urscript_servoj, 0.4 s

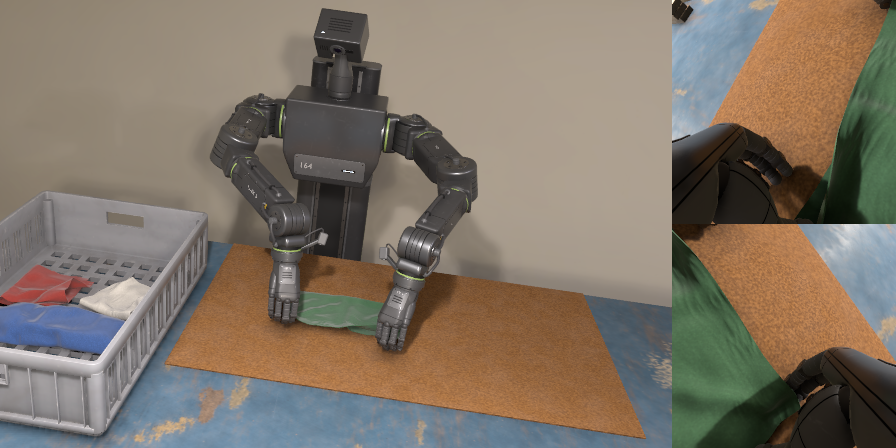R joints 93 4 -109 49 97 -65 32, 626 -9 25, -38 -10 -92, 89 23 -39, 42, tips 13 12 104, 17 67 104, 3 66 105, -11 64 102, -24 66 92. L joints 90 27 -104 49 101 -61 -5, 665 217 23, -29 14 -95, -85 41 32, 40, tips 13 -13 104, 18 -65 105, 4 -65 105, -11 -65 102, -23 -67 92. Torso joints 622. Base. Camera 1873 167 807, -91 -7 -41, -12 99 10
servoj([1.6167, 0.0650, -1.9029, 0.8611, 1.6888, -1.1417, 0.5548]) # right
rq_move(123) # right
set_thumb([0.013, 0.012, 0.104]) # right
set_index([0.017, 0.067, 0.104]) # right
set_middle([0.003, 0.066, 0.105]) # right
set_ring([-0.011, 0.064, 0.102]) # right
set_little([-0.024, 0.066, 0.092]) # right
servoj([1.5756, 0.4648, -1.8189, 0.8579, 1.7614, -1.0675, -0.0806]) # left
rq_move(129) # left
set_thumb([0.013, -0.013, 0.104]) # left
set_index([0.018, -0.065, 0.105]) # left
set_middle([0.004, -0.065, 0.105]) # left
set_ring([-0.011, -0.065, 0.102]) # left
set_little([-0.023, -0.067, 0.092]) # left
set_torso([0.622])
set_base([0.000, 0.000, 0.0000])

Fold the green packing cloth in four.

servoj([1.6217, 0.0706, -1.9047, 0.8741, 1.6615, -1.1027, 0.5735]) # right
rq_move(125) # right
set_thumb([0.013, 0.013, 0.105]) # right
set_index([0.017, 0.066, 0.105]) # right
set_ring([-0.010, 0.066, 0.102]) # right
set_little([-0.023, 0.068, 0.092]) # right
servoj([1.5674, 0.4597, -1.8036, 0.8316, 1.7642, -1.0448, -0.1042]) # left
rq_move(126) # left
set_thumb([0.013, -0.012, 0.104]) # left
set_index([0.017, -0.066, 0.106]) # left
set_middle([0.004, -0.066, 0.105]) # left
set_ring([-0.011, -0.066, 0.102]) # left
set_little([-0.024, -0.068, 0.092]) # left
set_base([0.000, 0.000, -0.0002])
